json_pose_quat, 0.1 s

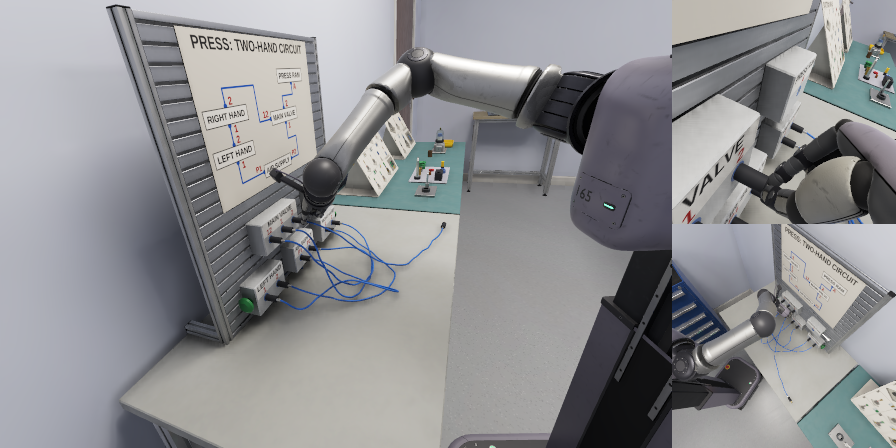R 557 -276 174, 51 -19 -84, -35 -94 0, 0, tips 11 35 103, 14 45 105, 5 37 54, -8 36 48. Base. Camera 437 380 479, 6 -90 -44, -100 -3 -8
{"arm": {"position": [0.557, -0.276, 0.174], "rotation": [0.051, 0.944, -0.169, 0.278], "gripper": 0.000, "thumb": [0.011, 0.035, 0.103], "index": [0.014, 0.045, 0.105], "middle": [0.005, 0.037, 0.054], "ring": [-0.008, 0.036, 0.048]}, "base": [0.000, 0.000, 0.000]}

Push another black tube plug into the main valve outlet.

{"arm": {"position": [0.546, -0.277, 0.177], "rotation": [0.047, 0.946, -0.159, 0.278], "gripper": 0.006, "thumb": [0.012, 0.024, 0.104], "index": [0.013, 0.054, 0.105], "middle": [0.005, 0.036, 0.060], "ring": [-0.008, 0.033, 0.053]}}
